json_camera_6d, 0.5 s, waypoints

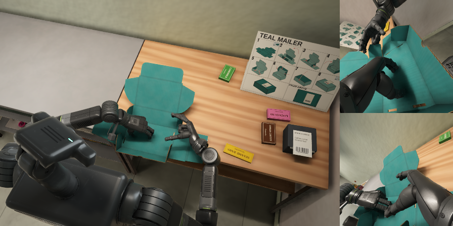R 4 61 1206, -95 -11 30, 25 -86 45, 96, tips 15 -12 123, 24 106 124, 6 107 126, -10 40 66, -21 39 60. L -134 105 1286, 4 47 88, -100 -5 7, 61, tips 15 -8 124, 24 -86 125, 6 -82 125, -10 -41 63, -21 -39 57. Base. Camera 1969, -4 -48 -88
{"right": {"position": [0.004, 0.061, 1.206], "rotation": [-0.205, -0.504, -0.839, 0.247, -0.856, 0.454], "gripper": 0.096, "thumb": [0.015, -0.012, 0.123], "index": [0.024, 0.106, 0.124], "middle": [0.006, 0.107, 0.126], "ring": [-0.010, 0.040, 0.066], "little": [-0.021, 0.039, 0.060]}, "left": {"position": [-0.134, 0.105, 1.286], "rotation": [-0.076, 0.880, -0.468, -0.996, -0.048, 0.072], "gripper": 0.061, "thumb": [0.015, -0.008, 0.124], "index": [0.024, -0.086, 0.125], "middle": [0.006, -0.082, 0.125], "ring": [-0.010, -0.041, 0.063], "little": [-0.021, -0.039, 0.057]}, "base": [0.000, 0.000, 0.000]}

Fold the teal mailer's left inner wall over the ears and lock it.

{"right": {"position": [0.021, 0.057, 1.200], "rotation": [-0.202, -0.505, -0.839, 0.246, -0.856, 0.455], "gripper": 0.096, "thumb": [0.015, -0.013, 0.123], "index": [0.024, 0.106, 0.124], "middle": [0.006, 0.107, 0.125], "ring": [-0.009, 0.040, 0.066], "little": [-0.021, 0.039, 0.060]}, "left": {"position": [-0.137, 0.112, 1.297], "rotation": [-0.076, 0.878, -0.472, -0.997, -0.050, 0.067], "gripper": 0.058, "thumb": [0.015, -0.011, 0.124], "index": [0.024, -0.084, 0.125], "middle": [0.006, -0.083, 0.125], "ring": [-0.010, -0.041, 0.064], "little": [-0.021, -0.039, 0.058]}, "base": [0.000, 0.000, 0.000]}
